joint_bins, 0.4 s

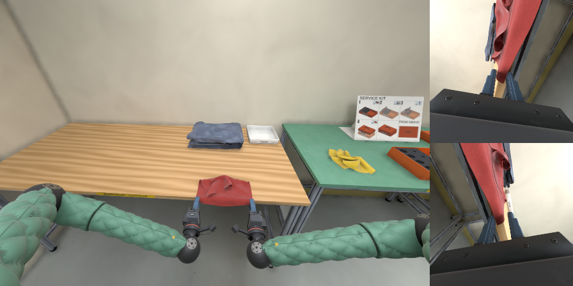R joints 58 45 -110 124 -44 -91 19, 635 -140 799, 100 -1 -4, 4 0 100, 28. L joints 63 41 -116 123 -41 -94 21, 637 113 797, 100 -1 -4, -4 0 -100, 22. Torso joints 676. Base. Head 3 33. Camera 151 4 1455, 83 4 -55, 5 -100 0

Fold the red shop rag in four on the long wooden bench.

129 129 129 129 129 129 127 39 129 128 129 129 128 128 127 31 128 128 128 128 128 128
